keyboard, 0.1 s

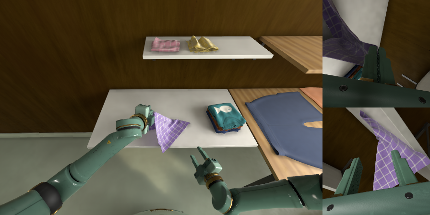R 169 605 249, -26 28 92, -48 79 -38, 48. L -51 468 391, 26 54 80, 9 -84 53, 2. Base. Head 0 48. Camera 1443, 0 74 67, 100 0 0

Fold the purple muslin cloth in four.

R> a1 r5 k1 j3 z3 L> d1 r11 w3 k1 e1 z2
